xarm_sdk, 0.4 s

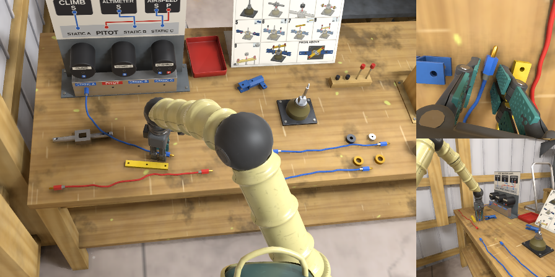R 717 -73 18, -1 0 -100, -81 59 1, 28. Camera 22 214 1354, 43 -29 -85, -43 -90 9
arm.set_servo_cartesian([716.8, -72.5, 18.5, 179.6, -0.6, -126.2])
arm.set_gripper_position(216)

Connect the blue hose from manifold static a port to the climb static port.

arm.set_servo_cartesian([717.0, -72.7, 14.3, 179.0, -1.1, -126.2])
arm.set_gripper_position(0)
